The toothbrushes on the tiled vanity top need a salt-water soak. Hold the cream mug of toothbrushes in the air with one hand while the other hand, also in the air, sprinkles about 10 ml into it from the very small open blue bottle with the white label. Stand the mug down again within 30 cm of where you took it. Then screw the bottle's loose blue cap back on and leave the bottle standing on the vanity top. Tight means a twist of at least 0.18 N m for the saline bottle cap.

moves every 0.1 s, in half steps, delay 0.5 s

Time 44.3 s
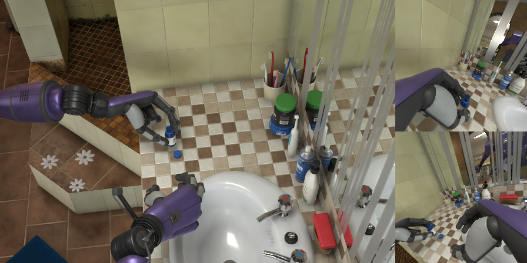C552 R464861482476563574595500530054t527542718i541622719m511622719r482570616l463568605e449824296 L458880544562563453439501421028t526446717i541392719m511392719r482425598l461427589e271859563

L496518499
L496504501
hold
hold
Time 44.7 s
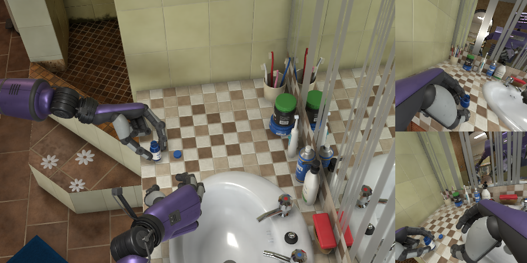C552 R464861482477563574595500530054t527542718i541622719m511622719r482570616l463568605e449824296 L447887535554563444427501432028t526446717i541392719m511392719r482425598l461427589e259844570

hold
L497500499t501490498i499505499m500504499
Lt500496499i500502499m500502499
L496500501t500501500i500499500m500499500l500500501
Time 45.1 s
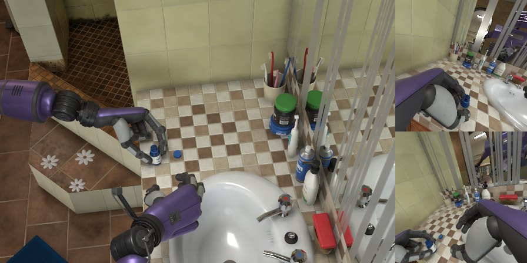C552 R464861482477563574595500530054t527542718i541622719m511622719r482570616l463568605e449824296 L447891535553562442426500433028t526446717i541392719m511392719r482425598l461427589e259844571

L494500502t500502500i500498500m500498500l500500501
L490494508t500503500i500497500m500497500l501500500
L484486514t500504500i500496500m500496500l501500500
L473474526t500511500i500488500m500488500r500503507l501501503
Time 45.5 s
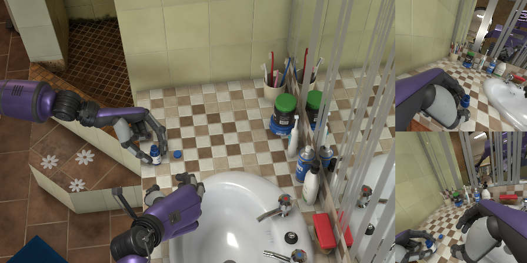C552 R464861482477563574595500530054t527542718i541622719m511622719r482570616l463568605e449824296 L447891535553563442426500432028t526446717i541392719m511392719r482425598l461427589e259844571

L467466539501498502500t500518500i500481500m500481500r500502506l502504508
R494500506 L480464551499492504500t500524500i500478500m500479500r501505507l501502505
R492504513 L502464561498486507500t500522500i500477500m500477500r501502509l501502508e532494525
R490508527 L528464569497480510500i500485500r501501508l501502507e562520527
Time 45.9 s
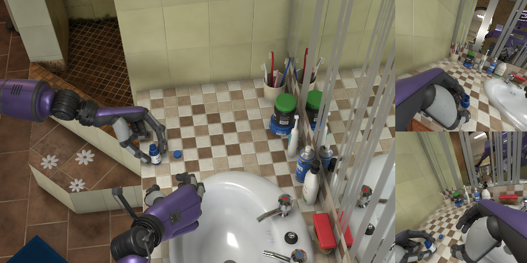C552 R464861482477563574595500530054t527542718i541622719m511622719r482570616l463568605e449824296 L446890536553563443426500432034t526449717i542389719m511389719r482425598l461427589e258843571

R488510538 L545464575498472511500r499499506l501502507e588540529
R482514546 L556466576498470513500r499500504l501500503e608548531
R479514550 L558466571499470511500l501500502e617540534
R479514550 L561472561502470506500e616522541
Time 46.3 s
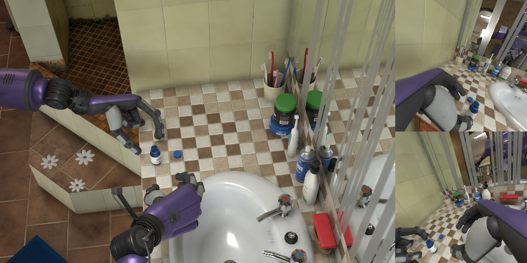C552 R464861483476563574595500530054t527542718i541622719m511622719r482570616l463568605e449824297 L441884544554563445429499430071t526467717i542370719m511370719r482428605l462430596e253835573

R480516547 L561482553503470501500e613524533
R481514544 L564486546503472497500e613540514
R483516542 L567490540502474495500
R483516542e490512544 L569494535504474492500
